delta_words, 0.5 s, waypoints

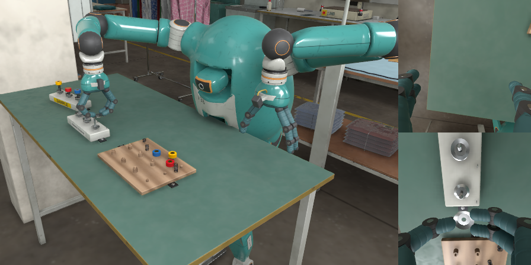R -320 447 1048, 0 100 -1, 75 0 66, 18, tips 0 -20 130, 12 15 131, -12 15 131. L 182 391 801, 0 100 0, -74 0 67, 126, tips 0 75 145, 12 -74 147, -12 -74 147. Camera 531, 1 43 90, 100 -2 0

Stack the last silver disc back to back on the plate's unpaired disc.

R left 22 down 4 away 20 tipaway 0 close 15t500503499i500498500m500497499 L right 0 tipaway 0
